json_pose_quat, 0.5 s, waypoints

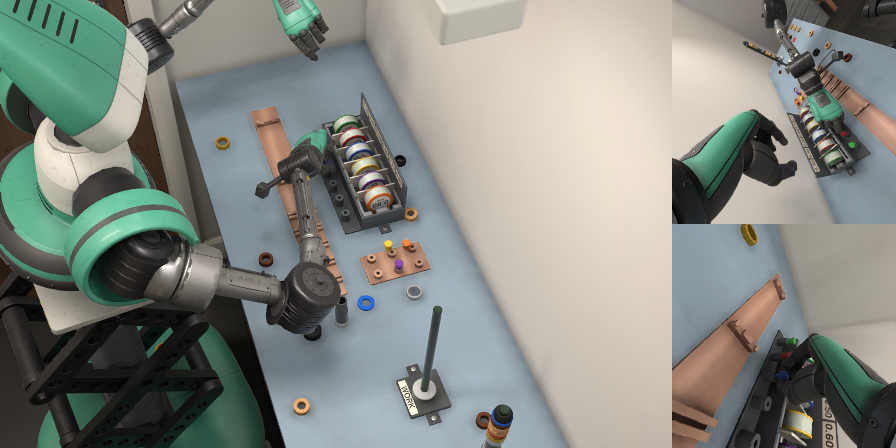R 519 82 41, 55 -2 -84, 15 99 7, 0, tips 11 37 123, 17 54 125, 5 46 98, -10 43 56, -22 42 51. L 538 183 286, 40 -7 -91, 17 98 0, 16, tips 15 -25 124, 15 -68 126, 6 -44 74, -10 -40 66, -21 -39 60. Base. Camera -47 -1054 1540, 27 53 -80, 89 -46 0
{"right": {"position": [0.519, 0.082, 0.041], "rotation": [0.285, 0.082, 0.955, 0.011], "gripper": 0.000, "thumb": [0.011, 0.037, 0.123], "index": [0.017, 0.054, 0.125], "middle": [0.005, 0.046, 0.098], "ring": [-0.010, 0.043, 0.056], "little": [-0.022, 0.042, 0.051]}, "left": {"position": [0.538, 0.183, 0.286], "rotation": [0.207, 0.084, 0.975, -0.020], "gripper": 0.016, "thumb": [0.015, -0.025, 0.124], "index": [0.015, -0.068, 0.126], "middle": [0.006, -0.044, 0.074], "ring": [-0.010, -0.040, 0.066], "little": [-0.021, -0.039, 0.060]}, "base": [0.000, 0.000, 0.000]}

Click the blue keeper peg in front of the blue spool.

{"right": {"position": [0.515, 0.078, 0.023], "rotation": [0.271, 0.082, 0.959, 0.001], "thumb": [0.022, 0.062, 0.112], "index": [0.020, 0.036, 0.116], "middle": [0.004, 0.055, 0.103], "little": [-0.021, 0.041, 0.051]}, "left": {"position": [0.540, 0.183, 0.285], "rotation": [0.206, 0.084, 0.975, -0.020], "thumb": [0.015, -0.026, 0.124], "middle": [0.006, -0.043, 0.074], "ring": [-0.010, -0.040, 0.065]}}
